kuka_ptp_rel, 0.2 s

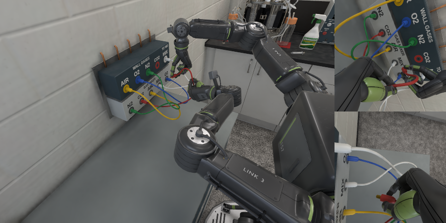R joints 123 47 -117 71 108 -97 154, 554 -355 259, 41 39 -82, -56 -61 -56, 2, tips 16 36 124, 16 62 125, 7 45 63, -10 42 56, -22 41 51. L joints 96 -14 -95 94 -157 73 27, 446 -300 276, 41 -91 -2, -78 -37 51, 0, tips 15 -44 125, 18 -52 126, 7 -45 63, -11 -43 56, -22 -42 51. Torso joints 418. Base. Camera 306 371 694, 28 -69 -66, -94 -35 -4

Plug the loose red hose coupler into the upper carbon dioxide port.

R: PTP_REL {A1 2.11, A2 1.43, A3 -1.34, A4 3.87, A5 -4.40, A6 4.67, A7 -0.27}
R: GRIP(0.0)
L: PTP_REL {A1 -0.92, A2 0.21, A3 -0.09, A4 -2.38, A5 0.89, A6 -3.76, A7 -1.37}
SET_torso({t1 1.3})
